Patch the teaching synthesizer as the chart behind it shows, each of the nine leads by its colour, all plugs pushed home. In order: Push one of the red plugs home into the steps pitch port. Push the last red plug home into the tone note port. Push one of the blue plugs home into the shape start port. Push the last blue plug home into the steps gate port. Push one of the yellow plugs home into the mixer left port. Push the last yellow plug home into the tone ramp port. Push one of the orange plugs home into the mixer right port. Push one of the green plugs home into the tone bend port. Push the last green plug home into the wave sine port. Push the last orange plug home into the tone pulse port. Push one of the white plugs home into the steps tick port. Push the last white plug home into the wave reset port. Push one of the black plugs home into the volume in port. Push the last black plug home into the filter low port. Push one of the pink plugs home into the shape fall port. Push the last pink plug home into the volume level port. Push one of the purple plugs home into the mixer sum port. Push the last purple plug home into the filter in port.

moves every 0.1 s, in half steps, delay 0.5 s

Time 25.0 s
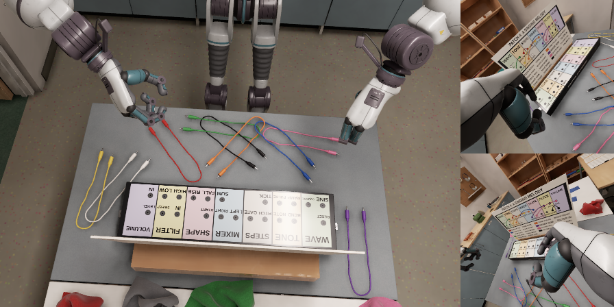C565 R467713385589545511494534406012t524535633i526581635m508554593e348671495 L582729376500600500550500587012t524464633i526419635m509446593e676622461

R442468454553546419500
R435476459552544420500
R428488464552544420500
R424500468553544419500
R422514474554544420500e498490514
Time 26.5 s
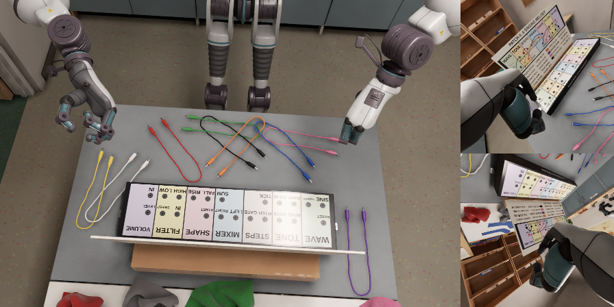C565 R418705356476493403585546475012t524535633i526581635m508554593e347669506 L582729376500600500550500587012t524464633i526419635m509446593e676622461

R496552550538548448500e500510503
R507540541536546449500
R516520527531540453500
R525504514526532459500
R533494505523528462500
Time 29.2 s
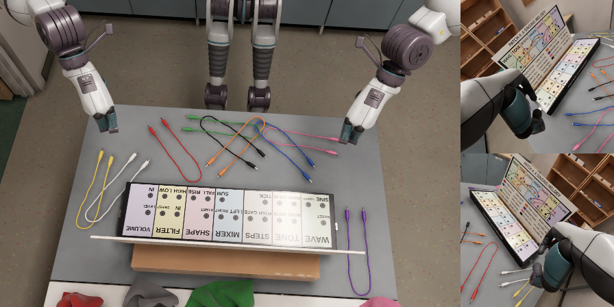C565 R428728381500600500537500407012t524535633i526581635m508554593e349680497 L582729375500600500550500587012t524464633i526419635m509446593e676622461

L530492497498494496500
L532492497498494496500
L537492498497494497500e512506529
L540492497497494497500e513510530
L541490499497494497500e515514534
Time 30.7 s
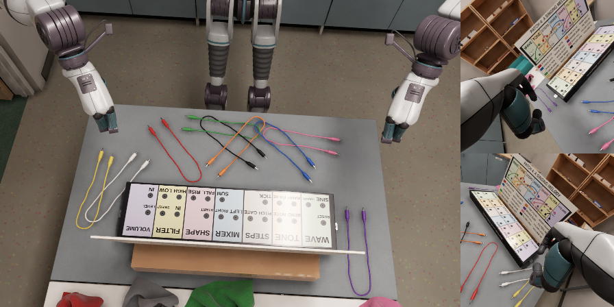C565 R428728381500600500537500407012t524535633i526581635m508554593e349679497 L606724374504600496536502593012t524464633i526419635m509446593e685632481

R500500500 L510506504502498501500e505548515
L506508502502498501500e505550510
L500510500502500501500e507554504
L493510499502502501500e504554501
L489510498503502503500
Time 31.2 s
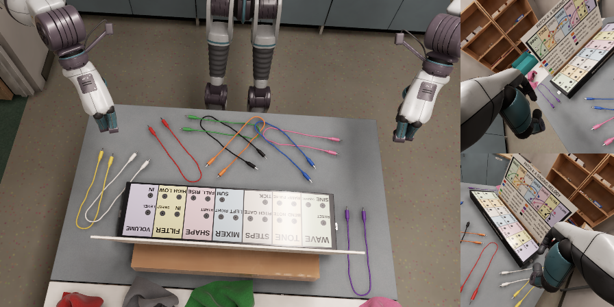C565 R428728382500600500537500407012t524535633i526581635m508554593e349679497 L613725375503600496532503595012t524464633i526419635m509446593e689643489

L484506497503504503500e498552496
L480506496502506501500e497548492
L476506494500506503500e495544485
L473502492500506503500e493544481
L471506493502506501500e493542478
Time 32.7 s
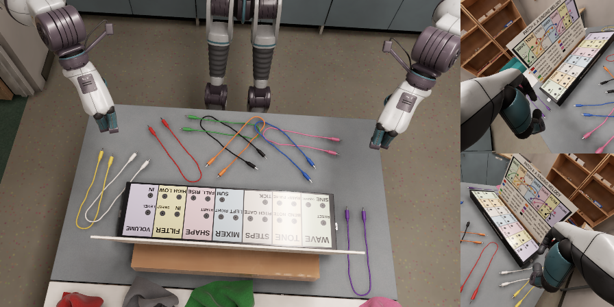C565 R428728381500600500537500407012t524535633i526581635m508554593e349679497 L598728372499600499544501590012t524464633i526419635m509446593e687678481

L487496497500504500500e495506488
L490502499e495504488
L494498498e498502493
hold
hold
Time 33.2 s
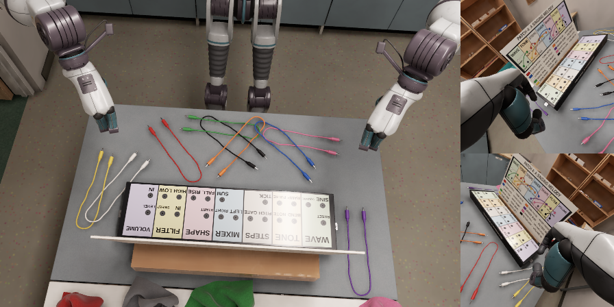C565 R428728381500600500537500407012t524535633i526581635m508554593e349679497 L593727370499600499549501587012t524464633i526419635m509446593e686682476

hold
hold
L499502502
L492504503502504501500
L481510507502506501500
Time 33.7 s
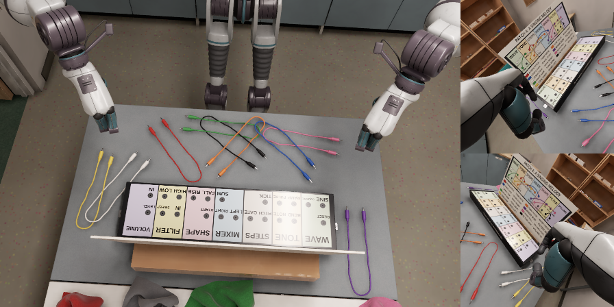C565 R428728381500600500537500407012t524535633i526581635m508554593e349680497 L591728370499600500550501587012t524464633i526419635m509446593e685683474

L461518511502512504500
L443528516505516507500
L432534520506518508500
L424538523508518509500
L417540525506518511500
L411542526506516511500
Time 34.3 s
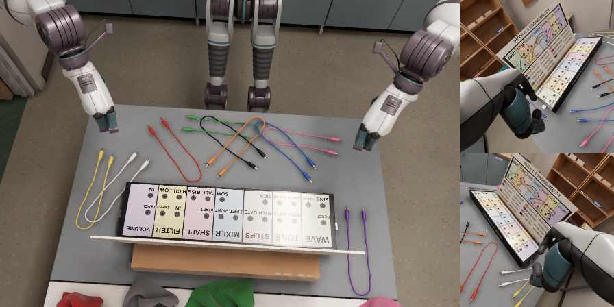C565 R428728382500600500537500407012t524535633i526581635m508554593e349680497 L589728371499600500552500586012t524464633i526419635m509446593e685684473

L407544527509512511500
L403546529509510511500
L403548529509508511500
L403548529509506511500
L404548530511506512500
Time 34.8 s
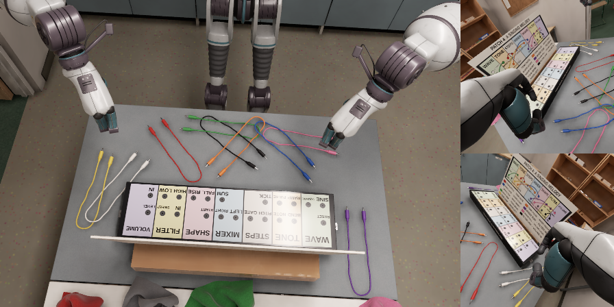C565 R428728381500600501537500407012t524535633i526581635m508554593e349680497 L568738377491599507566501575012t524464633i526419635m509446593e677699464

L404548530511506512500e447558472
L403546529509506511500
L403546529509506511500
L401548530509508511500
L403548529509506511500
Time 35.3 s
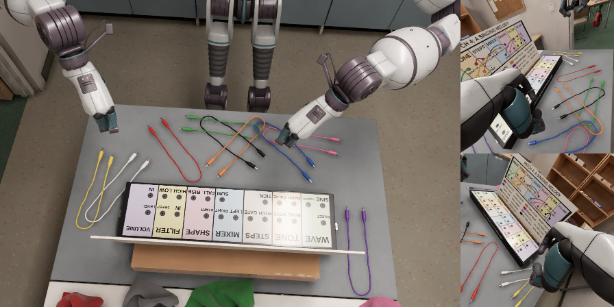C565 R428728381500600501537500407012t524535633i526581635m508554593e349680497 L545749384483597515571501570012t524464633i526419635m509446593e667713457

L404548530511506509500
L404548530511506509500
L401546530509506511500
L401548530509506511500
L403548529511504509500
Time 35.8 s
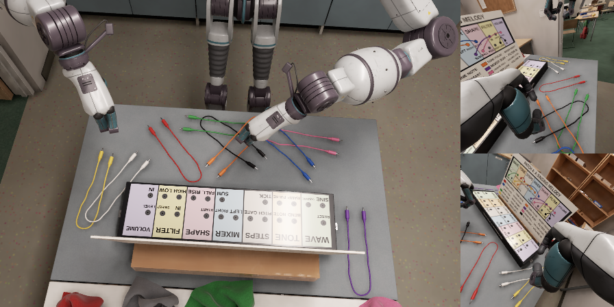C565 R428728382500600501537500407012t524535633i526581635m508554593e349680497 L516763393475593527576502565012t524464633i526419635m509446593e647733449

L403548529509504508500
L404548530508504509500
L405548529509502511500
L412544527511500509500
L422538525508500507500
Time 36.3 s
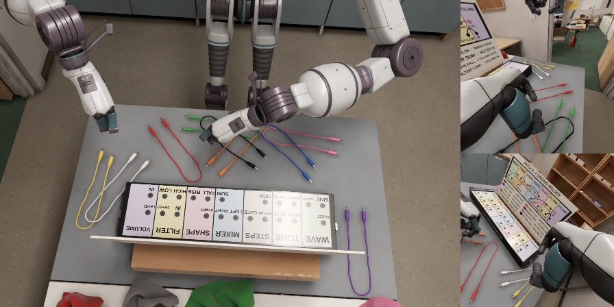C565 R428728382500600501537500407012t524535633i526581635m508554593e349680497 L489775401469587538580502561012t524464633i526419635m509446593e627747446

L444528518505500504500
L467516511502498504500
L486506504500498503500
L497502503
L501500498500500500500
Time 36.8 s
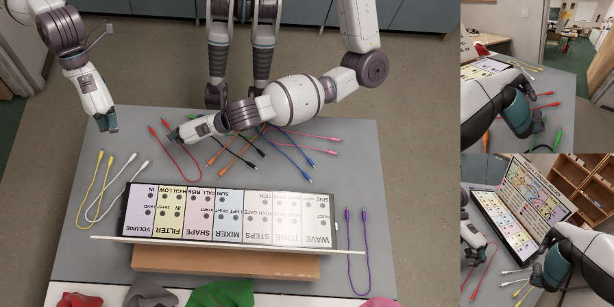C565 R428728382500600501537500407012t524535633i526581635m508554593e349680497 L464787409464580547581502558012t524464633i526419635m509446593e607758447

hold
L500500500
hold
L496506507
L491512513500502500500
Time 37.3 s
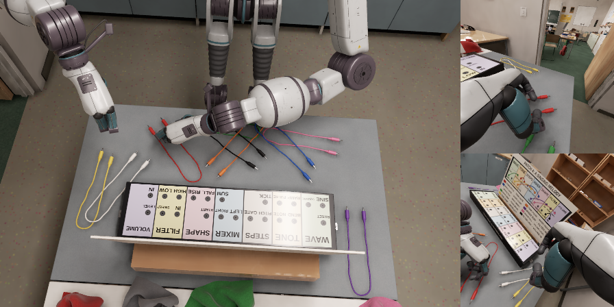C565 R428728382500600500537500407012t524535633i526581635m508554593e349680497 L458790411462579548581503559012t524464633i526419635m509446593e604760448

L482522524
L475528531500504500500
L477530533
L482524524500502500500
L488520516
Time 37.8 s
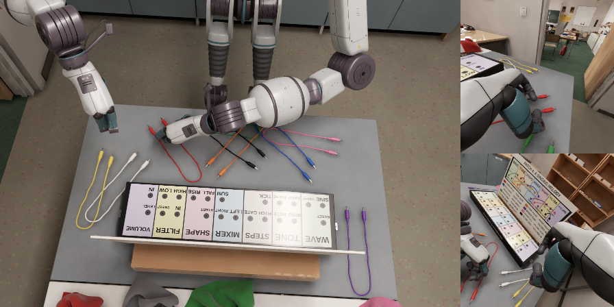C565 R428728382500600500537500407012t524535633i526581635m508554593e349680497 L457791412462579549581503559012t524464633i526419635m509446593e604760448

L494518510500502500500
L499518504
L500516500
L500512500
hold
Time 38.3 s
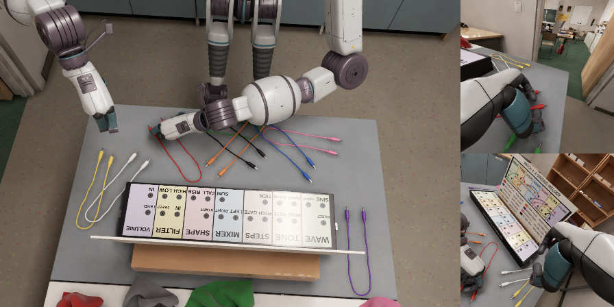C565 R428728382500600500537500407012t524535633i526581635m508554593e349680497 L452798419463578550583503556012t524464633i526419635m509446593e599763451

hold
Lt497501501
hold
Lt498498501i500502501
Lt498496501i500504501
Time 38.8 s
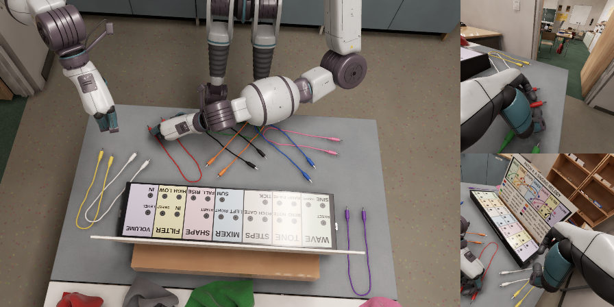C565 R428728382500600500537500407012t524535633i526581635m508554593e349680497 L452800420464578550583503556011t526464632i526419635m509446593e599763452

Li500504501
Li500505500
Li501505500
Li501505500
Lt498498500i501505500
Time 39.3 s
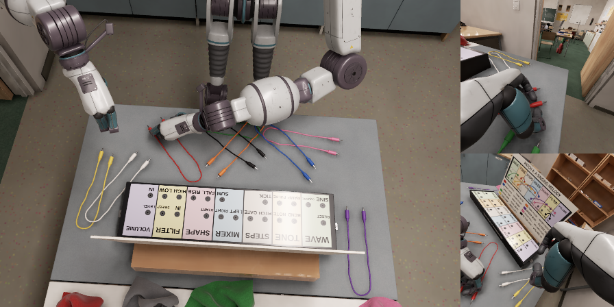C565 R428728382500600501537500407012t524535633i526581635m508554593e349680497 L452800420464579550583502556011t526464633i526420635m509446593e599763451

Lt498497501i500505500
Lt498497501i499500500
Lt497496501
Lt498499500i501502500m500500499
Lt498498499i501505499m500500497
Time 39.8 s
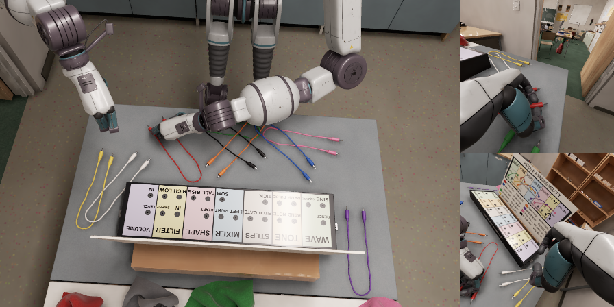C565 R428728382500600500537500407012t524535633i526581635m508554593e349680497 L452800420464578550583503556003t526460632i527427635m509446593e599763452

Lt498496498i501507497m500501496
Lt498495498i501507497m500500496
Lt498494498m500500496
Lm500500496
Lm500500496
